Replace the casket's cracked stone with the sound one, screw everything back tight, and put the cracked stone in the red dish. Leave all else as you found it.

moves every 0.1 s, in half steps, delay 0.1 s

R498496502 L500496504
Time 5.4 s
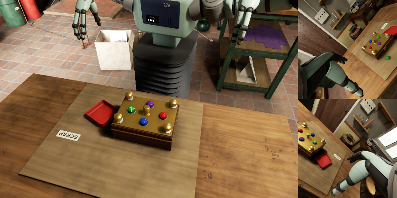C545 R449570401500600500461500408080t513490603i518589604m503590605e407527478 L556561374500600500539500592080t513510603i518411604m503410605e626552422

hold
R500498504 Li501500500
R500498504 L498498502m501500500
Li502500500m502500500
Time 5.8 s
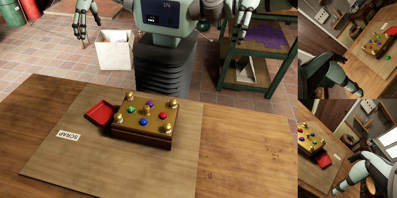C545 R449570401500600500461500408080t513490603i518589604m503590605e407527478 L556561374500600500539500592080t513510603i518411604m503410605e626552422

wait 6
Ri501500500
Rm501500500
Ri502500500m502500500
hold
hold
hold
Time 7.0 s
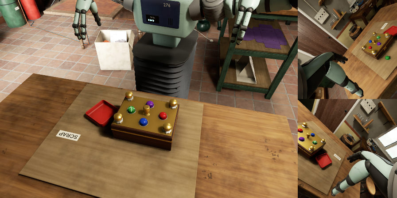C545 R449570401500600500461500408080t513490603i520589604m505590605e407527478 L556561374500600500539500592080t513510603i520411604m505411605e625552422

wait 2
B504504504
B513513514
B523524525
B530531532
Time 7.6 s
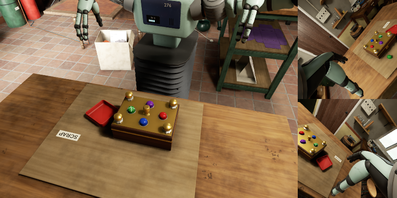C545 R452569396501600499463500407080t513490603i520589604m505590605e409527473 L561560373500600499536500593080t513510603i520411604m505411605e628553421

B531533534
B527529530
B518519520
hold
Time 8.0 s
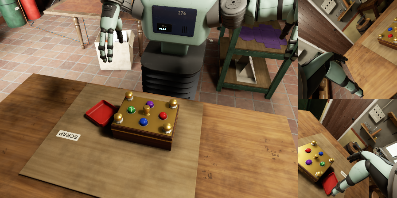C545 R473570369500600501472501404080t513490603i520589604m505590605e420527446 L583563356499600501528499596080t513510603i520411604m505411605e643553415

hold
hold
hold
hold
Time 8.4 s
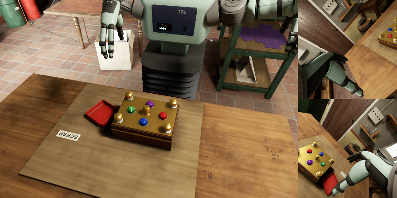C545 R472569373501600500473500404080t513490603i520589604m505590605e421526443 L582560361500600499527501596080t513510603i520411604m505411605e646552414

hold
hold
hold
hold
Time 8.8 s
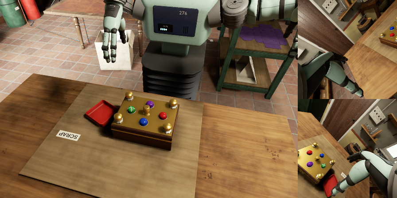C545 R474570370500600501473501404080t513490603i520589604m505590605e422526442 L584561358500600500527500596080t513510603i520411604m505411605e646552414

hold
hold
R506500499502500496500
R514502503503502488500
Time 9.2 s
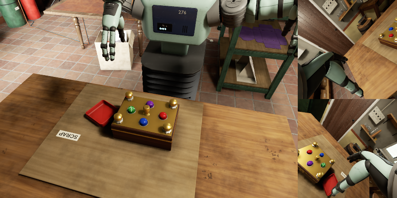C545 R473570371501600500473501404080t513490603i520589604m505590605e422527442 L583561358500600500527500596080t513510603i520411604m505411605e646552414

R523506510504502480500e496506498
R532508515507504467500e492508501
R542506516510508457500e488514499
R554502519513510446500e488518497
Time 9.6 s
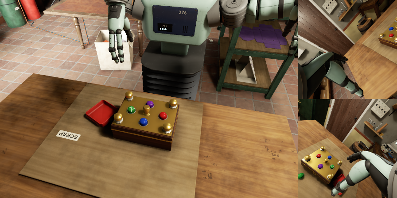C545 R480571372520598504471510405080t513490603i520589604m505590605e421528442 L583561358500600500527500596080t513510603i520411604m505411605e646552414

R564494520518514434500e484520500
R570482521523520423500e482526498
R573466523530524415500e480526500
R568448521537530406500e478528502
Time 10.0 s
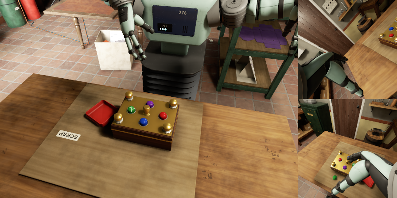C545 R496569377566574512472539412080t513490603i520589604m505590605e418532442 L583561358500600500527500596080t513510603i520411604m505411605e646553414

R560428514546536399500e476532502
R545412504556542392500e476532504
R521400488563546387500e476536504
R493396473573548382500e475538507
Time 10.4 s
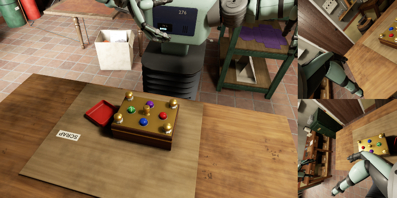C545 R509550378600503500498581441080t513490603i520589604m505590605e414537443 L583561358500600500527500596080t513510603i520411604m505411605e646552414

R462400458583548379500e475540509
R432414444588548377500e477536510
R407440435592550376500e477542508
R387470431596548376500e477538512
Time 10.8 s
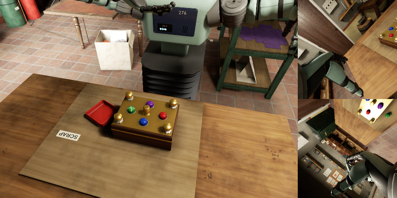C545 R498529365560441446562577485080t513490603i520589604m505590605e408544445 L583561358500600500527500596080t513510603i520411604m505411605e646553414

R375504436596546376500e477536516
R372540446595548380500
R376572462593548386500
R388590483590548391500e484528518
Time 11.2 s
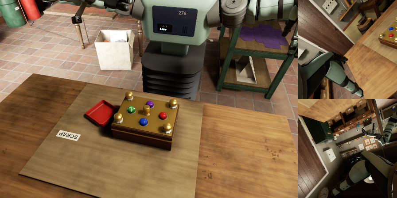C545 R469534350488478403599506487080t513490603i520589604m505590605e404551449 L583561358500600500527500596080t513510603i520411604m505411605e646553414

R404604503584550397500e482530520
R420610522579550406500e488524517
R435608538576550416500e490520517
R449600551571550425500e491518515
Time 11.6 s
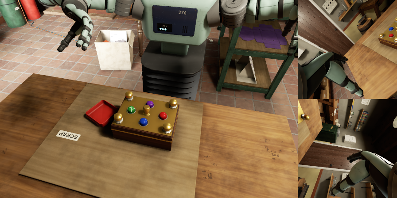C545 R448560352467556424570460441080t513490603i520589604m505590605e400557454 L583561358500600500527500596080t513510603i520411604m505411605e646553414

R459588558564550435500e491514515
R470576561559546448500e491512515
R478562560552540457500e493510513
R484548558545536465500e495506511
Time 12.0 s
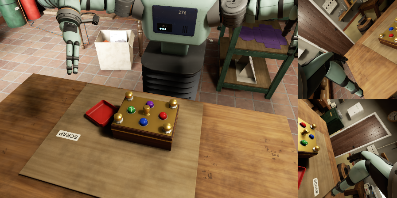C545 R441580365484594469526474407080t513490603i520589604m505590605e398560458 L583561358500600500527500596080t513510603i520411604m505411605e646552414

R487536552538532474500e497508506
R490526541528524481500e498508502
R495516529521516488500e498504502
R498508518513510493500e500502498
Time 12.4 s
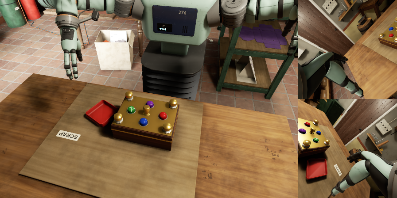C545 R439589376498600496502496400080t513490603i520589604m505590605e397561461 L583561358500600500527500596080t513510603i520411604m505411605e646553414

R499500510e502502496
hold
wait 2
R500498502
hold
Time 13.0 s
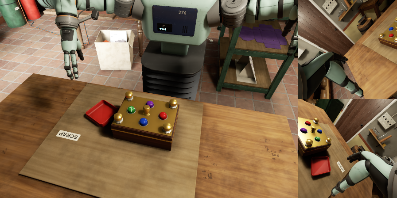C545 R439589378500600500499500400080t513490603i520589604m505590605e397562461 L583561358500600500527500596080t513510603i520411604m505411605e646553414

L494502499500502500500
L468520485502510504500e487514469
L428548467503522506500e472528440
L383570459503534506500e449536413
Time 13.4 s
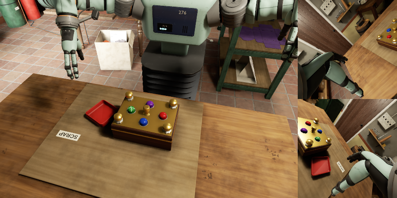C545 R439589378500600500499500400080t513490603i520589604m505590605e397562461 L578565356498600501532499595080t513510603i520411604m505411605e644554411

L346584465500544504500e426542397
L330588485498550500500e412536402
L340578506494548497500e412524420
L377556518492538497500e428516445
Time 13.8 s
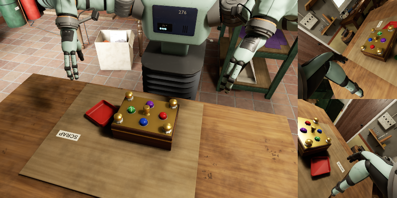C545 R439590377500600500499500400080t513490603i520589604m505590605e397561461 L545583349499600503561498579080t513510603i520411604m505411605e630562391

L431530517494522501500e455508470
L477508510498508502500e485506489
hold
hold
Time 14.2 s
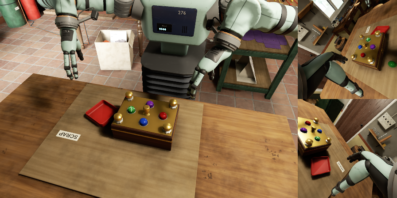C545 R438589378500600500499500400080t513490603i520589604m505590605e397562461 L532589352500600500572500570080t513510603i520411604m505411605e620563384

hold
hold
hold
L500494504
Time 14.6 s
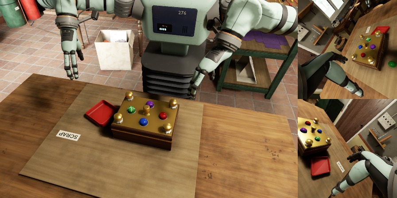C545 R438590378500600500499500400080t513490603i520589604m505590605e397562461 L532589351500600500572500570080t513510603i520411604m505411605e620563384

L502494504
hold
hold
R514484499500506500500t500501500i500497501m500499500 L491486495500504500500t500499500i500503501m500501500
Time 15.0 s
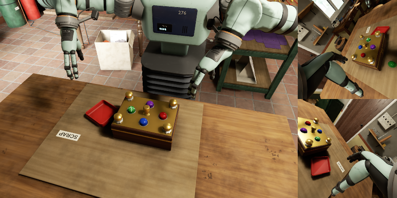C545 R438589378500600500499500400080t513490603i520589604m505590605e397562461 L532589352500600500572500570080t513510603i520411604m505411605e620563384

R529476493500514500500t500506501i500491501m500493500 L479478486500512500500t500494501i500509501m500507500
R553494487500538500500t500511501i500486501m500488500 L468496477500538500500t500489501i500514501m500512500
R572518481500564500500t500515501i500488500m500488500 L459518468500562500500t500485501i500512500m500512500
R584528478500574500500t500513500i500490500m500488500 L456530462500572500500t500487500i500510500m500512500
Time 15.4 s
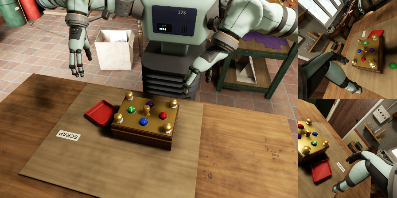C545 R447588376500600500478500402070t513497604i520578606m505581605e399559454 L527588348501600501584499554070t513503604i520422606m505419605e615565381

R584528478500576500500t500512500i500491500m500488500 L454530464498576502500t500488500i500509500m500512500
R582528480500578500500t500505500i500495500m500493500 L454530466498576502500t500495500i500505500m500505500
R581528482500578500500t500505500i500496500m500495500 L455530468498576500500t500495500i500504500m500505500
R577530484498574500500i500499500m500499500 L455530470498574500500t500497500i500501500m500501500
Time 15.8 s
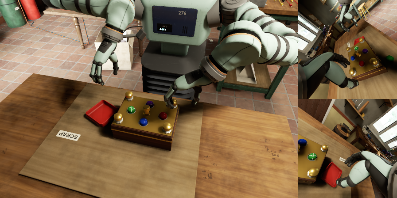C545 R465596370500600501428501430047t513509605i520569605m505569605e416550431 L516595339500600501600500500047t513491605i520431605m505430605e599575375

R571532485498568500500t500508499i500497499m500497499e635436443 L457532470496570500500t500492499i500503499m500504499
R547530489498546500500t500501500i500499500m500499500e607448467 L468532479496546500500t500499500i500501500m500501500
R522524496498520500500t500506500i500496500m500496500e557476486 L483526492498520500500t500494500i500504500m500504500
R508516501498506498500t500498500i500501500m500499500e525496491 L494516499498508498500t500502500i500500501m500501500
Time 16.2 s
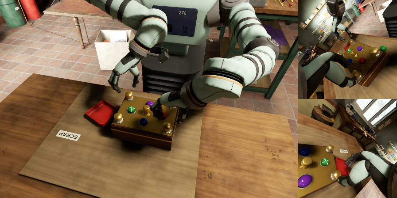C545 R477603367499600501406500466040t513514604i520566605m505567605e442537419 L508603333500600501591501458040t513486604i520434605m505433605e577576373

R504504504t500498500e506504495 L498504502t500502500
R500500504500500500500i500501500m500501500e506504495 L498500502i500498500m500499500
R500500502e508500497
Re508496499
